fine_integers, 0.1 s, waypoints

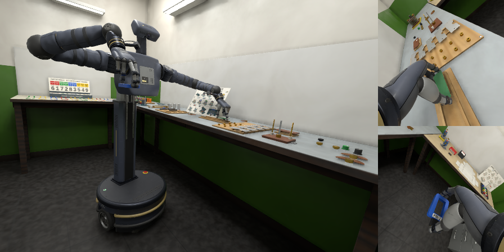R 454 -395 1037, 0 0 -100, 99 -14 0, 89, tips 15 -6 124, 24 98 125, 6 98 126, -10 43 56, -22 42 51. L 534 370 858, 1 -1 -100, -96 28 -1, 54, tips 15 0 125, 15 -95 127, 6 -44 64, -10 -41 57, -21 -41 52. Base. Camera 1054 -831 1025, -55 81 -19, 82 57 8
45425,-39467,103741,23683,20633,26,8862,1544,-565,12433,2355,9772,12518,646,9823,12584,-988,4252,5606,-2191,4174,5076,53442,36966,85841,-18778,25159,-123,5416,1526,-22,12544,1519,-9490,12652,619,-4387,6445,-953,-4073,5746,-2148,-4089,5234,0,0,0

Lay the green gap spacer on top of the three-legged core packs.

45405,-39477,103781,23763,20517,23,7404,1644,1642,12628,2351,8516,12697,639,8826,12617,-998,4270,5592,-2155,4177,5065,53466,36973,87846,-18880,25086,-121,3936,1550,-946,12662,1528,-8475,12845,618,-4463,6282,-958,-4088,5713,-2132,-4126,5126,-3,0,-2
